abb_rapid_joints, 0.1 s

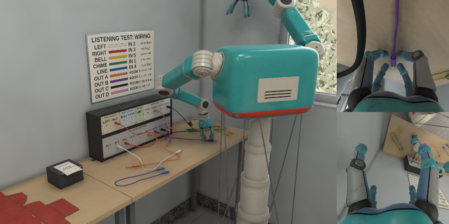R joints 136 27 -87 29 124 -114 -62, 480 -90 1487, 14 10 -98, -17 98 7, 126, tips 0 -73 123, 72 0 123, 0 72 123, -72 0 123. L joints 57 35 -91 92 68 -54 -80, 370 116 783, -5 -19 -98, 88 45 -13, 32, tips 0 23 123, 22 0 123, 0 -23 123, -23 0 123. Torso joints 550. Base. Camera -1316 776 1485, 93 -23 -29, -24 -97 -1
T_ROB_R: MoveAbsJ [135.6,27.5,-87.3,28.7,123.8,-114.4,-61.6], vmax, fine, tool0;
T_ROB_R: g_MoveTo 126.1;
T_ROB_R: Set_thumb [0.0,-72.6,123.2];
T_ROB_R: Set_index [72.4,0.0,123.3];
T_ROB_R: Set_middle [0.0,72.4,123.3];
T_ROB_R: Set_ring [-72.4,0.0,123.3];
T_ROB_L: MoveAbsJ [56.6,34.8,-91.1,91.5,68.1,-53.8,-80.0], vmax, fine, tool0;
T_ROB_L: g_MoveTo 32.5;
T_ROB_L: Set_thumb [0.0,23.0,123.2];
T_ROB_L: Set_index [22.2,0.0,123.3];
T_ROB_L: Set_middle [0.0,-22.9,123.0];
T_ROB_L: Set_ring [-22.6,0.0,123.1];
Set_torso [549.7];
Set_base [0.0,0.0,0.0];

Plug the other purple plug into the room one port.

T_ROB_R: MoveAbsJ [135.6,27.4,-87.3,28.7,123.8,-114.5,-61.7], vmax, fine, tool0;
T_ROB_R: Set_middle [0.0,72.3,123.3];
T_ROB_L: MoveAbsJ [55.9,34.0,-91.2,89.7,68.1,-53.1,-80.7], vmax, fine, tool0;
T_ROB_L: Set_thumb [0.0,22.6,123.5];
T_ROB_L: Set_index [22.6,0.0,123.2];
T_ROB_L: Set_middle [0.0,-23.3,123.0];
T_ROB_L: Set_ring [-23.3,0.0,122.7];
Set_base [-0.2,0.1,0.0];
